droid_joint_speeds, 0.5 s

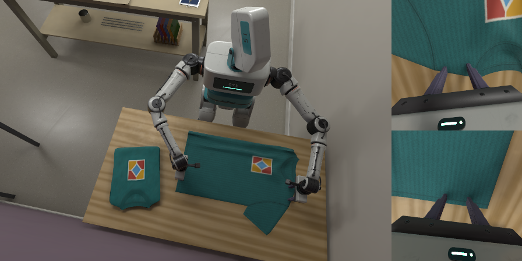R joints 91 26 -105 67 97 -77 -51, 575 -191 22, 0 0 -100, 100 1 0, 60. L joints 78 47 -81 56 83 -86 -81, 572 430 21, 0 0 -100, -100 -1 0, 60. Torso joints 322. Base. Camera 858 -58 1384, -38 -7 -92, -19 98 0

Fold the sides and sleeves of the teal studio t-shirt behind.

[-0.04, -0.01, 0.00, -0.02, -0.02, 0.03, 0.00, 0.58, -0.03, -0.02, 0.00, -0.04, -0.01, 0.03, -0.02, 0.58, 0.000, 0.000, 0.000, 0.000]
